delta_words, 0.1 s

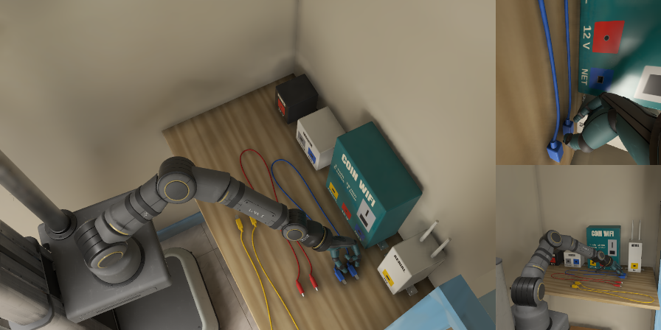R 220 1393 369, 32 68 -66, 90 0 44, 13, tips 13 21 104, 13 57 106, 5 36 62. Base. Camera 2254, -3 90 43, 100 4 0

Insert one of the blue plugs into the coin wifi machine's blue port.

R down 7 near 1 tipaway 0 open 1t500500501i500500500m500500499 B500500500
